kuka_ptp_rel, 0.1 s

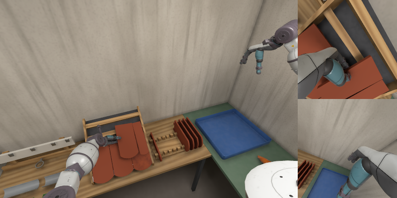R joints 122 52 -68 81 -101 98 -154, 723 -380 762, 0 0 -100, 100 0 0, 119, tips 21 -14 152, 30 130 154, 6 130 155. L joints 100 73 -111 81 118 -39 86, 744 525 220, 36 -82 -44, -33 -55 77, 5, tips 21 -46 152, 29 -72 155, 5 -72 156. Torso joints 554. Base. Camera -30 324 1182, 79 -7 -61, -13 -99 -5

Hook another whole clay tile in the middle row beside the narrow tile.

R: PTP_REL {A1 -0.01, A2 -0.12, A3 -0.04, A4 -0.11, A5 -0.05, A6 -0.02, A7 0.00}
L: PTP_REL {A1 0.26, A2 -0.13, A3 -0.43, A4 0.17, A5 -1.27, A6 0.17, A7 1.48}
L: GRIP(0.0)
L: SET_thumb({thumb_x -1.0, thumb_y 1.4, thumb_z 0.4})
L: SET_index({index_x -0.3, index_y 1.0, index_z -0.1})
L: SET_middle({middle_x 0.1, middle_y 1.2, middle_z -0.8})
